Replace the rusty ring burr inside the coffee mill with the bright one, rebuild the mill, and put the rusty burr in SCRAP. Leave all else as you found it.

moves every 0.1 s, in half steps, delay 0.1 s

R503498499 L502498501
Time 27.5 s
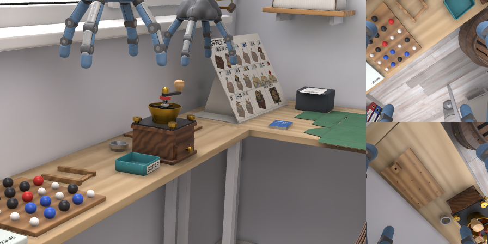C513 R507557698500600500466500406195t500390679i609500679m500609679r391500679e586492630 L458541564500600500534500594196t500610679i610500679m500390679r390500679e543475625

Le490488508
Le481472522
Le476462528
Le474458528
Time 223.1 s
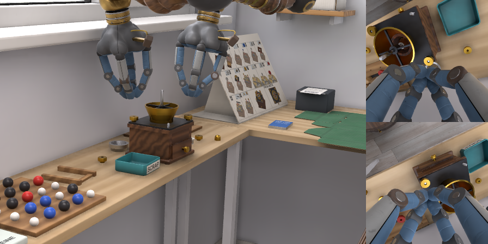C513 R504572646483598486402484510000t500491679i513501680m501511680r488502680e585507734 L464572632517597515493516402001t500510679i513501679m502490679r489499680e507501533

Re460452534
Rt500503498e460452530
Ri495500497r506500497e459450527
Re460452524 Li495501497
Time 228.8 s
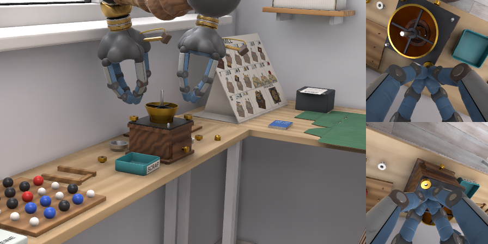C513 R503573647485597484411479460000t500490680i513500681m501510680r488500680e558473747 L464574632515597517542509410006t500513679i512501678m502487680r491499677e508502531

R504492502487566485500 L499490497512566512500r501501499e479476488
R504496502496528494500t500505497 L500494500506528505500
R502498501500506500500m501493496r506499496 L503498499502506501500
hold
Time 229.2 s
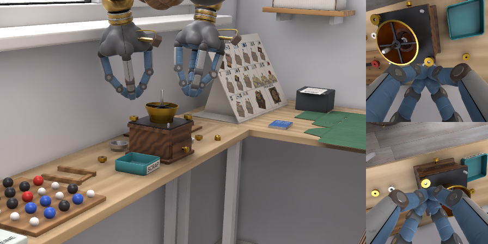C513 R503572647486597483402484491000t500490680i513500681m501510680r488500680e563479747 L464572632514597518512516402006t500513678i512501678m502487680r491499677e505499529

Ri491499495
Rt500505497m502494496r506500497 Li495500498m499506497
R501500498
hold
Ri491499495
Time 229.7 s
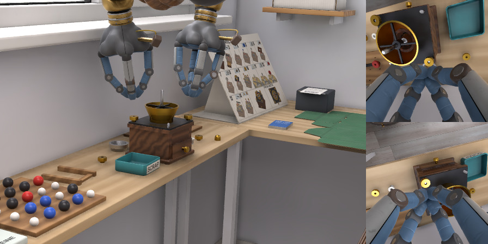C513 R503572647486597483402484490000t500490680i513499681m501510680r488501680e563479747 L464572632515597518512516402006t500513679i512501679m502487680r491499677e505499529

Lr501502499
Rt500504497 Lm499505496
Rm501494496r505500497
R503500499498508499500i492499495 L502500501502508501500m499505497
R501506498495540496500 L503506503505542504500
R500514496491574491500 L503512503508574510500
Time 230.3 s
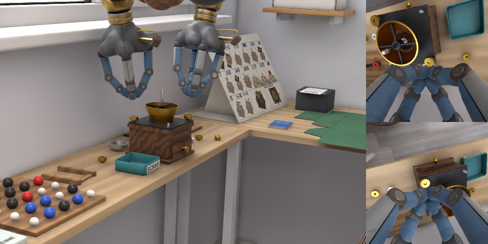C513 R503573646485597483401486504001t500490679i513499681m501510679r488500679e565483746 L464573632516597517498517402006t500513679i512501679m502487679r491499677e504498529

R498522495488588492500e559584468 L505520504511586510500e469470514
R498528495488590497500m500495497e562586461 L506528505513590506500e469470523
R499528493487588499500e568586452 L507528508514590504500e471476529
R499528493486588498500e570586444 L506526507514586504500e476480528
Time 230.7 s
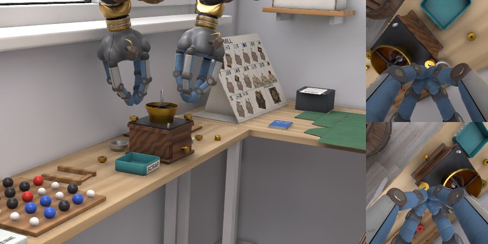C513 R502579645479597485426494567001t500490679i513499680m501510679r488501679e580502738 L465579634521597513436524427006t500513679i512501679m502487679r491500677e498492533

R499522493484588497500e571580438 L506522505517586506500e479482526
R500516496482588496500e569574433 L505514504518588508500
R501508498479588493500e567566427 L504506502520590509500
R503504499480582491500i493500496e558558428 L502502501520582509500
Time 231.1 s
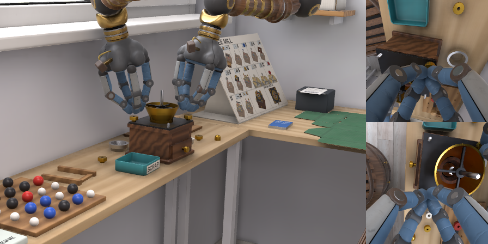C513 R501583644475596487477507597001t500490679i513499680m501510679r488501679e596519724 L466583635524596511406526479006t500513679i512501679m502488679r491500677e494487537

R502514501489550495500t500504497r504500497 L503512499515550507500
R503524499500510500500m501495497 L501524498504510502500
R502518501511464505500t500503498 L501518498491462496500
R500514500520426509500e442450563 L503516499480426491500t500495497i490501494m499512493r507502496
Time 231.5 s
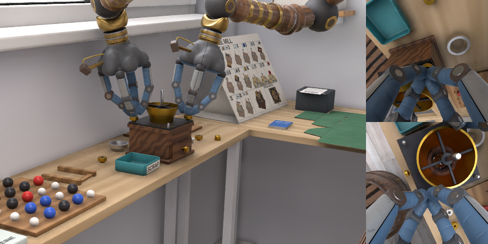C513 R502585644475596488496511599000t500489679i513499680m502509678r489499677e599521720 L466584635524596512403524499004t500511677i511500678m502488679r491499677e494488537

R497514501524410511500i493499496e426434574 L504516500476410489500t500491495i483500490m498518489r514502492
R497514501525406512500i494499497m500496498r502502500e423430566 L504516500476406489500t500490494i482500489m498519488r515502491
R497512503525406512500r502502500e419426555 L507514499476406489500t500490495m498518489
R497512503524406509500t500503497m499497498r501503500e416422547 L509514500476406489500m498519489r515502492
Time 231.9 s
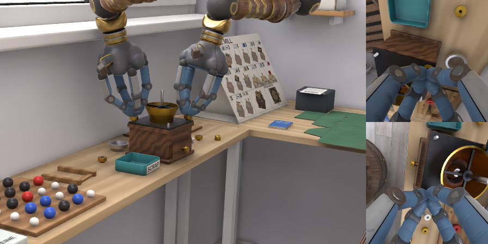C513 R502585644474596488440494580001t500489679i513498680m502509678r490499676e583506735 L465585635524596512424526441002t500510676i510501678m502489678r492498676e497492538

R498512504526406510500i494500496m499497498e416418538 L510514498475406486500
R497510505525406512500t500508496i487500493m499490495r506503498e419416528 L510514498475408486500
R497510507525406512500t500514493i480501488m499483490r513503494e418414519 L511514501477408487500m498520488
R497510507525406512500t500516493i478501488m499480489r515502493e414410509 L511514501475404486500m498521488r515502491
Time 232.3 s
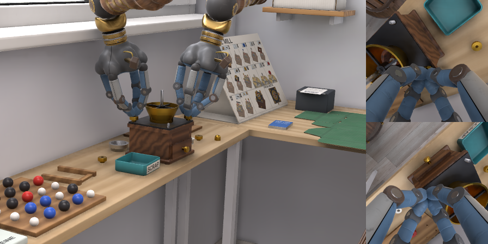C513 R502585643475596487404476510001t500489679i512498679m502509678r492499675e565488741 L465585634523597512492514401002t500509676i511500678m502488679r492498677e501497538

R497510507525404512500t500514493i481501489m499483490r513502494e412406499 L511514501475402486500
R492510507527402513500t500510496i487501494m498488495r508501498e414406486 L510512502477404487500t500491495
R492510507527404513500t500508497i488501495m498490496r506501499e417408475 L508512502477404487500t500493497i486500493m498517491r511502494
R491510505526404514500i488501494e419408465 L508512502475402486500
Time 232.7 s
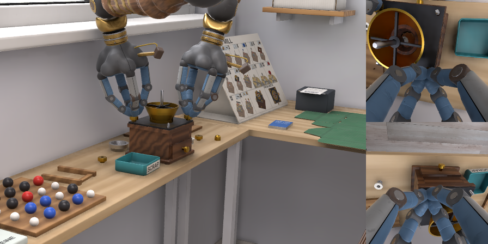C513 R503585644475596488425473439001t500489680i512499681m502510680r492500677e547467740 L465585634523597511561494421003t500511677i511501679m503488679r493498677e506502540

R490510502525402514500t500509496r506500498e421410452 L508512502475402486500t500492495i485499491m497517490r512502493
R491510500525402512500i487501493m498488494r507500497e425414443 L509512500475402488500t500492495r511502494
R491510500527402513500e428418431 L508512497475402488500t500491494i483499489m497518489r512502493
R492512498527402513500t500509496r509500496e434426423 L507512494475404486500t500490494i482499489m496520488r513502492
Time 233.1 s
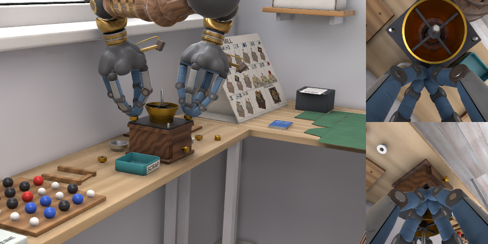C513 R503585645475596487489484402001t500490680i512499681m501511681r490501679e531447729 L465585636523597512597478486003t500511678i511501679m505488679r494498676e511508544

R492512498527404513500t500509496m499487494e438426414 L507510494475404486500t500489494i481499489m495521488r513502492
R492510498527406513500e451444420 L508510493475404488500
R492508498527406513500r510500495e473470450 L510508493475406488500
R492500498520428509500i487501493m499487493r511500494e492494483 L511498494481428489500t500491495i485498491m493517490r509502495
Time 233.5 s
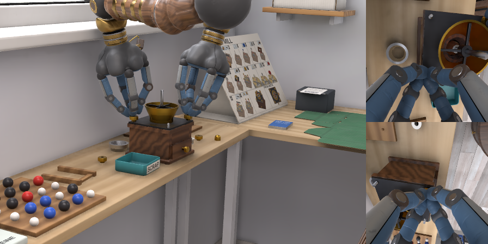C513 R503585645475596487558504418001t500489681i512498681m501509681r490500680e522434716 L464585635523597512579475556003t500511678i511502679m507488680r494498676e516513547

R492488498511466505500t500512493i485502492m499487492r512500493e506504511 L512486497490466493500t500498499i494499497m493507496r500501500
R492484498497512501500i483501491m499485491r513500492e520520538 L511482501503512499500t500499499i496499497m492507496r500502500
R495486497485556495500t500513493i481500490m499483490r514499492e538548562 L511486501514558504500t500499499r500502500
R499490497477584492500i479500488m498483490r515499492e552570573 L506492501520584509500m495509495
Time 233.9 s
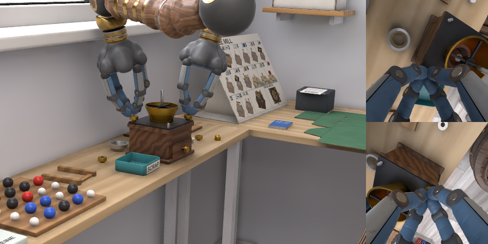C513 R502583645475596488559505419000t500490680i514500682m502510680r490501679e526438723 L465583634524596512577474558006t500512678i511501679m502487680r492498677e516512545

R503498499476592491500t500513493i479501488m499481489r517499491e560582570 L503498499522592510500
R502498501475592488500t500514492i478501487m499480488r518499490 L501496498524592511500m498507496
R501492503475592486500t500515491i477501486m499479487r519499488 L499490497525592514500
R503482503474590484500t500513493i481501489m499482490r516499491e564568547 L498482495524592515500e474474475
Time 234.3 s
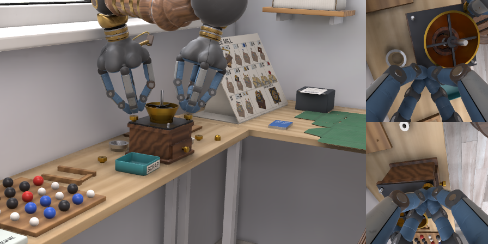C513 R502582645476596488492485401000t500490680i512499681m501510680r490501680e540456738 L466582634523597512597478489006t500513678i512501679m502487680r491499678e511508541

R505474504475590482500t500506497i490500495m500492496r506500497e562556542 L501474494525592518500e475470469
R506470507476590480500i491500495m500493496r505500497e561554535 L497468492524590520500t500498499e478470466
R506470505477590478500t500505497r505501497e560554528 L497468492524590520500r502501499e478470468
R505474504478590477500t500505496e558560518 L497472492521592521500m498506497e477470469
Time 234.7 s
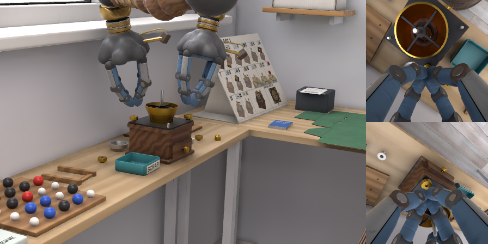C513 R502576646481597485428476435001t500490681i513499682m501510681r489501680e554469746 L465576633518597515567499425006t500513678i511501679m502487680r491499678e507501533

R505480504481592478500e556564508 L498478495519592520500e475466477
R503490503487570485500i491499495e540550499 L499488497513572515500
R502496501494532493500m501492496r505500497 L501494498506534507500r501501499
Lm499506497
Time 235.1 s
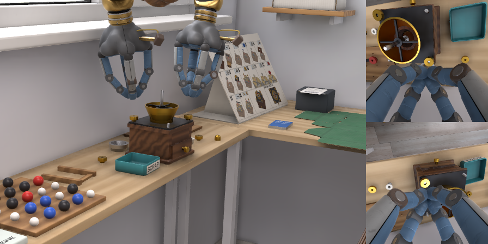C513 R503572647486597482402484490002t500489680i512499681m502511681r490501680e563479747 L464572632514597517512516402006t500513679i511501679m502487680r491499678e503496528

Ri491500495
Rm501493495
R503504499498520499500 L504502500504520502500
R502510496494556495500 L504508502508556506500
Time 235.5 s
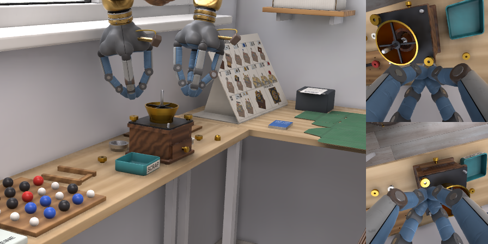C513 R503572647486597483402484492002t500489680i512499681m502510680r489501679e564481747 L464572632515597517510516402006t500513679i511501679m502487680r491499677e503496528

R500516496488580492500t500505497m501493496r504500497e551576475 L505516504509580509500
R498524495487590494500e560584466 L506524507511588510500
R499530493488590497500i492501495r504500497e565590455 L506528507513590506500
R500530491487588499500e568588448 L506530507514588504500
